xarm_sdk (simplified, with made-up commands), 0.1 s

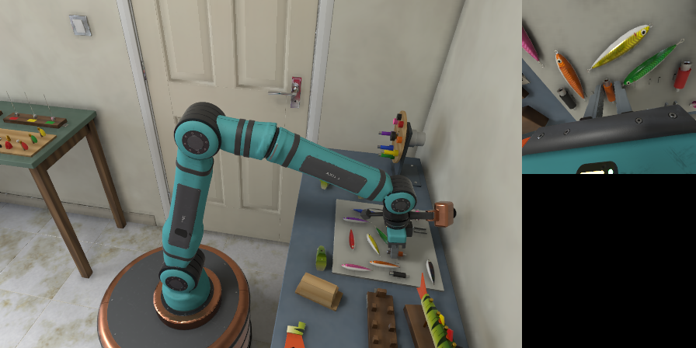R 754 61 24, 17 0 -99, -2 100 0, 20. Base. Camera 518 -733 875, -18 77 -61, 97 22 0
arm.set_servo_cartesian([753.6, 61.1, 23.9, -179.9, 9.9, -178.7])
arm.set_gripper_position(156)
base.move(0.0, 0.0, 0.0)

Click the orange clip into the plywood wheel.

arm.set_servo_cartesian([753.7, 61.1, 23.9, -179.9, 9.9, -178.7])
arm.set_gripper_position(1)
